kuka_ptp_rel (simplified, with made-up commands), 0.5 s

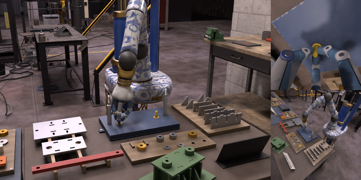R joints 21 32 -9 109 -6 36 -57, 449 -245 873, 0 -16 -99, 83 55 -9, 7, tips 0 -13 146, 10 6 146, -9 5 146. Torso joints 519. Base. Camera 1513 -588 1388, -88 34 -33, 36 93 0

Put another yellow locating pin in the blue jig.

PTP_REL {A1 -0.02, A2 -1.90, A3 0.01, A4 -0.47, A5 -0.07, A6 2.35, A7 -0.23}
GRIP(16.9)
SET_thumb({thumb_x 0.0, thumb_y -5.4, thumb_z -0.6})
SET_index({index_x 7.1, index_y 3.2, index_z -0.5})
SET_middle({middle_x -6.0, middle_y 3.4, middle_z -0.4})
